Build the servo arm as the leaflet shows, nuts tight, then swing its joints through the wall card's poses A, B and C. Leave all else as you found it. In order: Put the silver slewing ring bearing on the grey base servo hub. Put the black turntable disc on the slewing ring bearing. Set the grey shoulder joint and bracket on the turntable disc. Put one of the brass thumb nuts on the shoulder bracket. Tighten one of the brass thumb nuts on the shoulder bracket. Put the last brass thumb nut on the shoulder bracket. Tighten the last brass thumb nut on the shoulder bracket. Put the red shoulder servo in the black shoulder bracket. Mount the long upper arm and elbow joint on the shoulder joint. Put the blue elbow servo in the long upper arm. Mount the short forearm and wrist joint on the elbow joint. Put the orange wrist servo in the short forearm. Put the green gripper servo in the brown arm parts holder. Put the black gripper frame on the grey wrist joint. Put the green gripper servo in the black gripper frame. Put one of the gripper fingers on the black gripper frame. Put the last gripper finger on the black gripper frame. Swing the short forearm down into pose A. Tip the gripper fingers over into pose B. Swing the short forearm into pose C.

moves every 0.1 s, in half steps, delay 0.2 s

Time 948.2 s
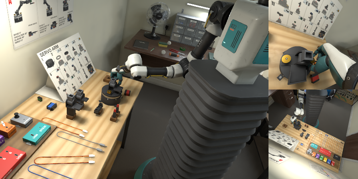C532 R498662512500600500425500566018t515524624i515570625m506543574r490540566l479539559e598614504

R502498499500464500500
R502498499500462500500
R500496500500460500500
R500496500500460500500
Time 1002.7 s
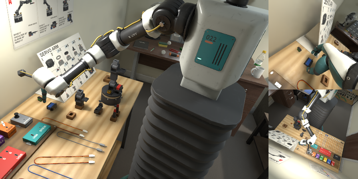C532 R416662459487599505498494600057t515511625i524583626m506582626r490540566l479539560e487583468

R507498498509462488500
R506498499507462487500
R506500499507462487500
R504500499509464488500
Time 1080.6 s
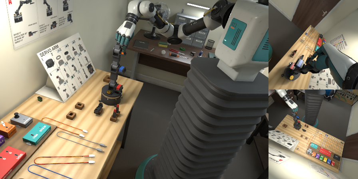C532 R503598497491600496474493404000t515538624i516557625m506544574r490540566l479539560e577584552

hold
hold
hold
R501492496t500498500i500501500
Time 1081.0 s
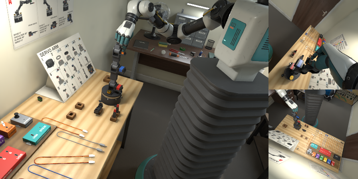C532 R503598497491600495474493404000t515538625i516556626m506544574r490540566l479539560e577584552

R501486496500500498500t500493500i499506500
R501486496503502495500t500486500i499511500
R501490496504504491500t500495500i499505500
R501492496507504489500t500489500i499512500
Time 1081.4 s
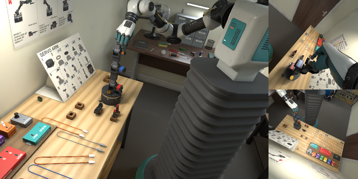C532 R503597497494600496473495404010t515528625i515563625m506544574r490540566l479539560e576584551

R501492496507504489500i500509500
hold
Ri500503500
hold
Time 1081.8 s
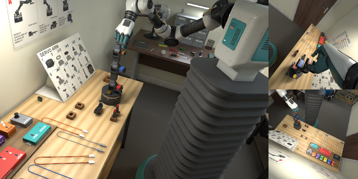C532 R503596496500600500471500404022t515521625i515572626m507544574r490540566l479539560e572586546

hold
hold
R501504496t500501500
R500512498500498500500i500499500
R502518499
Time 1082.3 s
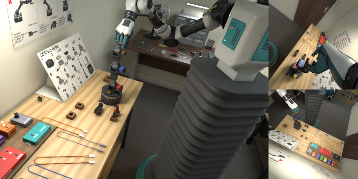C532 R504596497500600500471500404023t515520625i515573626m507544574r490540566l479539560e572586546

R502516499500498500500t500502500i500498500
R500512498t500501500i500499500
R500508498
hold
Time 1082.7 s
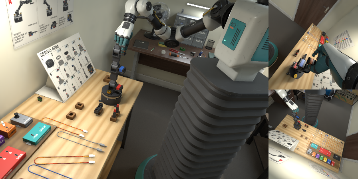C532 R504600497500600500472500404021t515522625i515572626m507544574r490540566l479539560e574588545

R502500499
hold
Rt500512500i500488500
hold
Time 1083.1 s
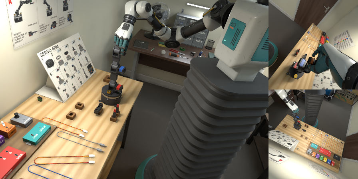C532 R504601497500600500472500404021t515522625i515572626m507544574r490540566l479539560e574588545

Rt500504499i500495499
Rt501507498i501493498m500499499r500500499l500500499
Rt501515495i502486495m500500497r500500497l500500497
Rt502521493i503481493
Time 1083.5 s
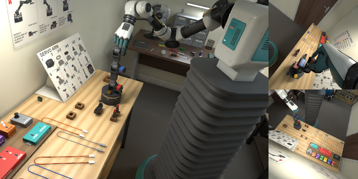C532 R504601497500600500472500404010t515529624i515564625m507544574r490540566l479539560e574588545

Ri503481493m500500497r500500497l501500497
Rm500500497r499500497l501501497
Rm500500497
Rm500500497r500500497l500500498
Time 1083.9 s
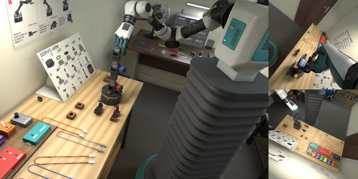C532 R504601497500600500472500404008t515531624i515563625m507544570r490540562l479540555e574588545

Rm500500497r500501497l500500498
hold
R501496496m500500497r500501497l500501498
R501494496
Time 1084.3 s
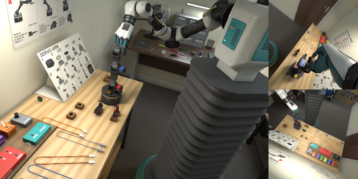C532 R504601497500600500472500404008t515531624i515563625m507544567r490541559l479540553e574588545

Rm500500497r500501498
R502494499
R502492499m500501498r499501499l500501499
hold
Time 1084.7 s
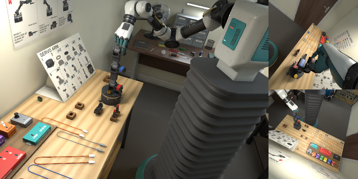C532 R504600497500600500472500404008t515531624i515563625m507544563r490542557l478541552e574588545

hold
hold
R500498498500502500500
R500502498500504500500
R500502498500504500500
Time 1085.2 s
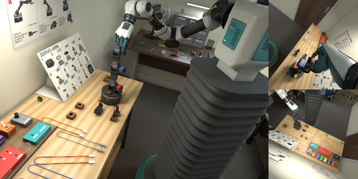C532 R503600497500600500471500404008t515531624i515563625m507545562r490542556l478542551e574588545

hold
hold
hold
R502500499
R502504499
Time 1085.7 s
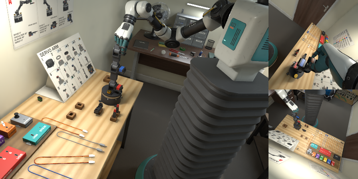C532 R503601497500600500470500405008t515531624i515563625m507545562r490542556l478542551e574588545

R500506498
R500506498
hold
hold
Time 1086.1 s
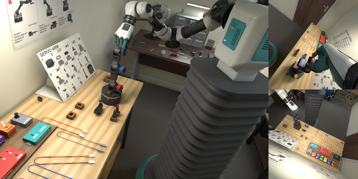C532 R503601497499600499470499405008t515530624i515562625m507545562r490542556l478542551e575588545

R500504498
R500500500
hold
hold
R502498499
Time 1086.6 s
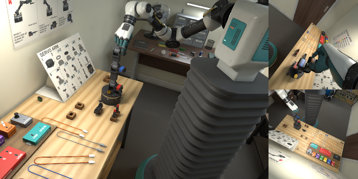C532 R503601497500600499470499405008t515530624i515563625m507545562r490542556l478542551e575588546

R505500497
R503498495
R499496494
R499500496
R503502497
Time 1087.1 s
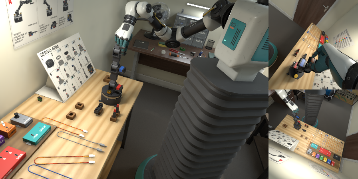C532 R504601497500600499470499405008t515530624i515563625m507545562r490542556l478542551e574588545

R503502497
R500504498
hold
R500506498
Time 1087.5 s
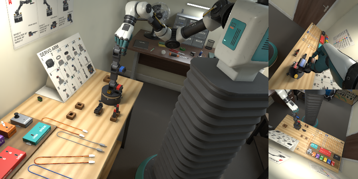C532 R504601496500600499470499405009t515530624i515563625m507545562r490542556l478542551e574589545

hold
R500504498
hold
R500506498
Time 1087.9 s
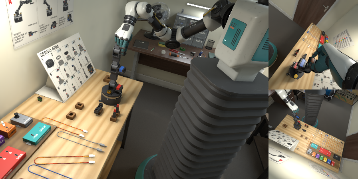C532 R504601496499600499470499405009t515530624i515562625m507545562r490542556l478542551e575589545

hold
R500508500
hold
R500510498
R500508498
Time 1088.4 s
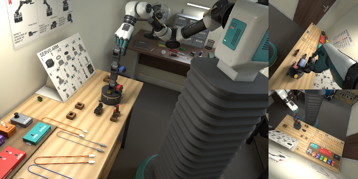C532 R504601496499600499470499405008t515530624i515563625m507545562r490542556l478542551e575589545

R500506500
hold
R500504498
hold
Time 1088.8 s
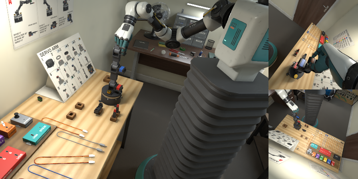C532 R504601496499600499470499405008t515530624i515562625m507545562r490542556l478542551e575588545

hold
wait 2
R499502498
R496500499
R498500500
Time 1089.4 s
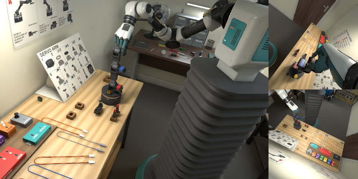C532 R503601496500600499470499405009t515530624i515562625m507545562r490542556l478542551e574589545

R500498502
hold
R498500500
R500498500
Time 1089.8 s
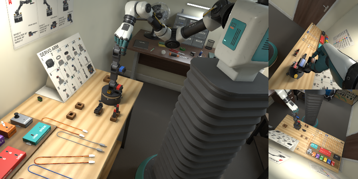C532 R503601497500600499470499405008t515530624i515563625m507545562r490542556l478542551e574588545

R501498502
R504502501
hold
R500504500
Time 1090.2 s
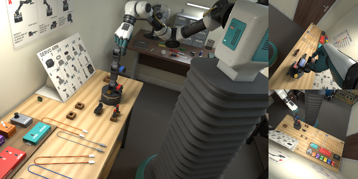C532 R503601497500600499470499405008t515531624i515563625m507545562r490542556l478542551e575588546

hold
R504502501
R506500501
R502500500
R504498499
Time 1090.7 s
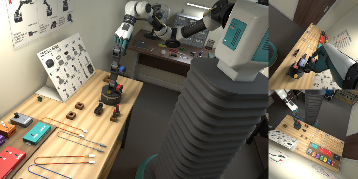C532 R504601497499600499470499405008t515531624i515563625m507545562r490542556l478542551e575587547

hold
R504500499
R502502499
R502502499
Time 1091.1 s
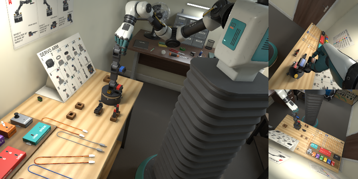C532 R504601497500600499470499405008t515531624i515563625m507545562r490542556l478542551e575587547

R502504499
hold
R505500497
R505500495
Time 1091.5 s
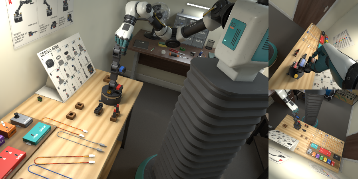C532 R504601497499600499470499405008t515531624i515563625m507545562r490542556l478542551e575588546

hold
R504498493
R502498492
R502498492
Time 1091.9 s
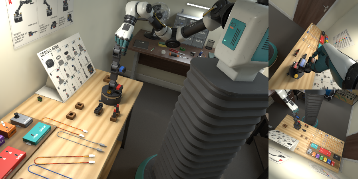C532 R504601497500600499470499405008t515531624i515563625m507545562r490542556l478542551e575588546

R500494492
R500496492
R501500494
R501502494
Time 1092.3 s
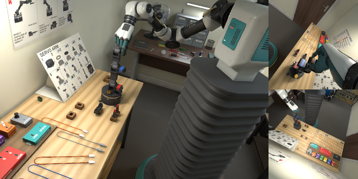C532 R504601496500600500470500405008t515531624i515563625m507545562r490542556l478542551e574589544

R503504495
R501506496
R500506498500500500500
R500506498
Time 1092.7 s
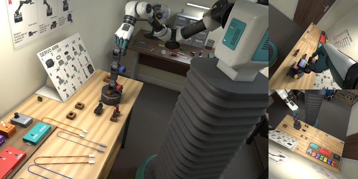C532 R504601496500600500470500405008t515531624i515563625m507545562r490542556l478542551e574589544

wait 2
R500508498
hold
R500510498502500499500
hold
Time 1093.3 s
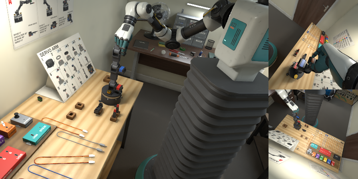C532 R504601496499600500470499405008t515531624i515563625m507545562r490542556l478542551e575589544

R501508496
R500506498
R500504498
hold
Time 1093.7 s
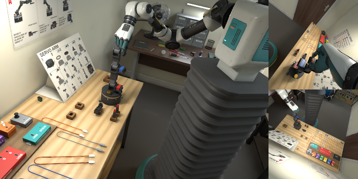C532 R504601496500600501470500405008t515531624i515563625m507545562r490542556l478542551e574590543

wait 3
R500500498
hold
R502500499
hold
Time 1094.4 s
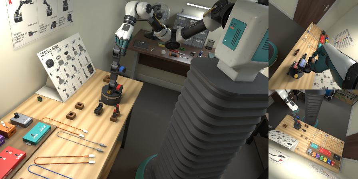C532 R504601496500600501470501405008t515531624i515563625m507545562r490542556l478542551e574589544

R503498497
R503496495
R501496494
R501500494
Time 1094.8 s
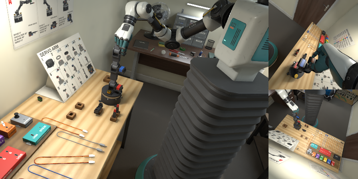C532 R504601496500600501470501405008t515531624i515563625m507545562r490542556l478542551e574589544

R501502494
R503504497
hold
R501502494
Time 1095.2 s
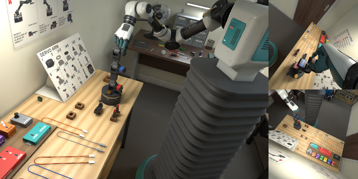C532 R504601496500600501470501405008t515531624i515563625m507545562r490542556l478542551e574590543

R499500496500500500500
R499500498
hold
R500496502
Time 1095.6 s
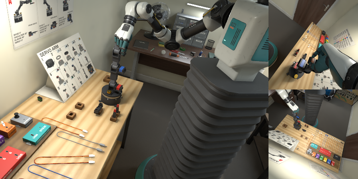C532 R503601496500600501470501405008t515531624i515563625m507545562r490542556l478542551e574590543

R500498502
R498498501
R502496500
R501498502
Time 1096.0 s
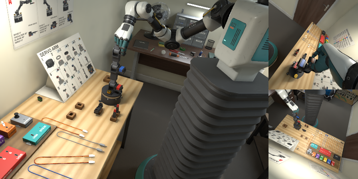C532 R503601496500600500470500405008t515531624i515563625m507545562r490542556l478542551e574589543

R502502500
R502504500
R502506500
hold
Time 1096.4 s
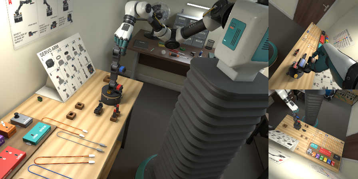C532 R503601496500600500470500405008t515531624i515563625m507545562r490542556l478542551e574589544

R503504503
R505502503
hold
R506500501
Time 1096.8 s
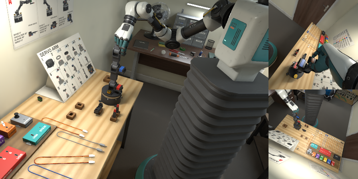C532 R503601496499600500470500405008t515531624i515564625m507545562r490542556l478542551e575589545

R506498499
R504500499
R503502497
hold
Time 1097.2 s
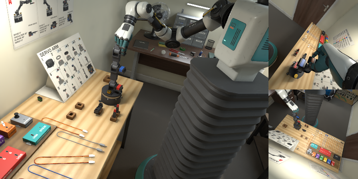C532 R504601496500600500470500405008t515532624i515564625m507545562r490542556l478542551e575588545

R502504499
hold
R505502497
R507500496
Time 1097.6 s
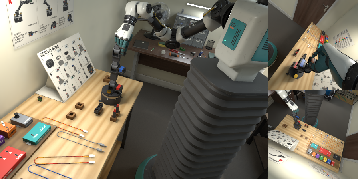C532 R504601496499600500470500405008t515531624i515563625m507545562r490542556l478542551e575589545

R505500495
R504498493
R503498497
R504500499t503519494r500501500
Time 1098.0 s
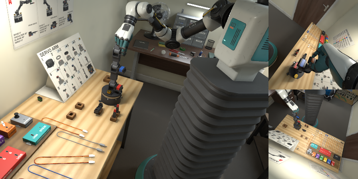C532 R504601496499600500469500405008t515531624i515563625m507545562r490542556l478542551e575589544

R504502499
hold
R502504499
R503504497
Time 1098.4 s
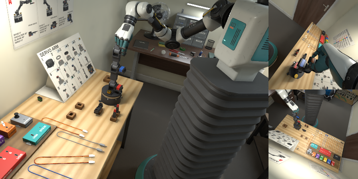C532 R504601496499600500469500405008t515531624i515563625m507545562r490543556l478542551e575589544

R501500494
R503500497
hold
R502502499
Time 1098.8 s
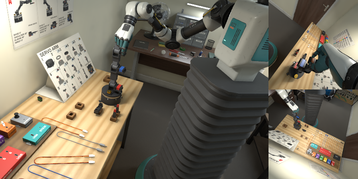C532 R504601496499600501469500405008t515531624i515563625m507545562r490543556l478542551e574589544

R502504499
hold
R501504496
R499502496
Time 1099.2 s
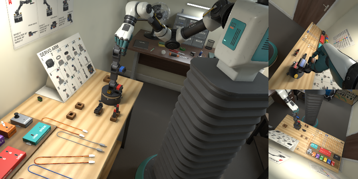C532 R504601496499600500470500405008t515531624i515563625m507545562r490543556l478542551e575589544

R498502493
R497500495
R497498495
R499500498
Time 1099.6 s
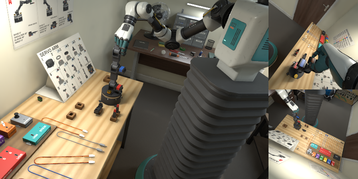C532 R503601496500600501470500405008t515531624i515563625m507545562r490543556l478542551e574590543

R499498498
R498496500
R496498499
R498502500
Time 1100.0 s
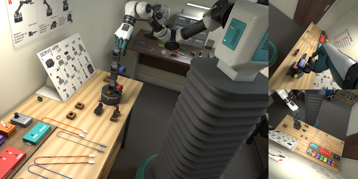C532 R503601496500600501470501405008t516531624i515563625m507545562r490543556l478542551e573590542

hold
R500502498
R500504498
R500502500
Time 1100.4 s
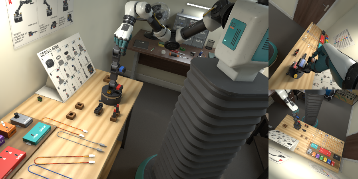C532 R503601496500600501470500405008t516531624i515563625m507545562r490543556l478542551e573590543

R501500502
hold
R501498502
R504498501
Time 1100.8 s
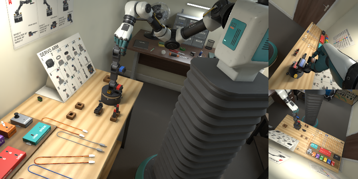C532 R503601496500600500470500405008t516531624i515563625m507545562r490543556l478542551e574589544

R504500501
R504502501
R504504501
hold
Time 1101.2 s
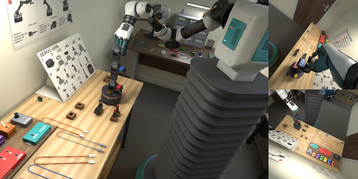C532 R503601496499600500470500405008t516532624i515564625m507545562r490543556l478542551e574589544

R501504502
R503502503
R507500504
hold
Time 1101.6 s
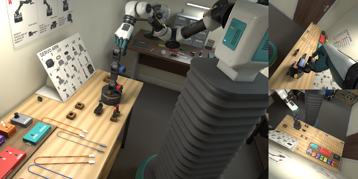C532 R503601496499600500470500405008t516532624i515564625m507545562r490543556l478542551e574589545

R506500499
R504498499
R502500499
R502502499
